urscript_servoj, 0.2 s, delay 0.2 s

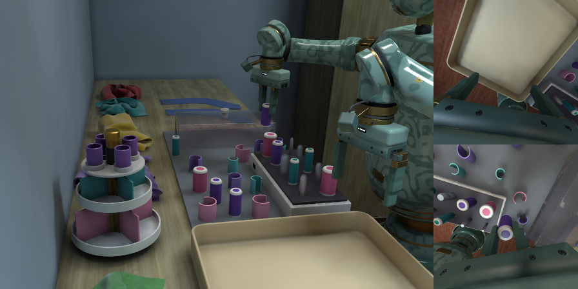R joints 96 49 -71 123 141 -131 88, 431 -200 967, 1 0 -100, 54 -84 0, 29. L joints 83 73 -51 120 152 -144 123, 415 363 994, 0 1 -100, 35 -94 -1, 110. Torso joints 240. Base. Camera 797 1010 1331, -17 -92 -36, -99 16 4
servoj([1.6679, 0.8536, -1.2337, 2.1394, 2.4690, -2.2933, 1.5437]) # right
rq_move(188) # right
servoj([1.4416, 1.2818, -0.8838, 2.0977, 2.6497, -2.5064, 2.1473]) # left
rq_move(0) # left
set_torso([0.240])
set_base([0.000, 0.000, 0.0000])

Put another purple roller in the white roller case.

servoj([1.7977, 0.6317, -1.3406, 2.2334, 2.4924, -2.1853, 1.9531]) # right
rq_move(204) # right
servoj([1.4356, 1.2826, -0.8806, 2.0976, 2.6446, -2.5021, 2.1422]) # left
